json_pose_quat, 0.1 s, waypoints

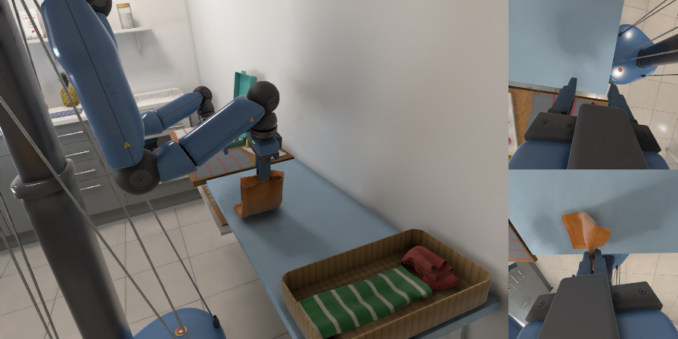R 410 -121 169, 0 27 -96, 0 -96 -27, 8. L 369 266 110, 0 -42 -91, -100 0 0, 60. Base. Camera 144 -899 540, 27 88 -40, 93 -34 -11
{"right": {"position": [0.410, -0.121, 0.169], "rotation": [0.138, -0.990, 0.001, 0.000], "gripper": 0.008}, "left": {"position": [0.369, 0.266, 0.110], "rotation": [0.152, 0.689, -0.692, 0.154], "gripper": 0.060}, "base": [0.000, 0.000, 0.000]}

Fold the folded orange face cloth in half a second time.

{"right": {"position": [0.410, -0.122, 0.168], "rotation": [0.139, -0.990, 0.001, 0.000], "gripper": 0.007}, "left": {"position": [0.368, 0.267, 0.110]}, "base": [0.000, 0.001, 0.000]}
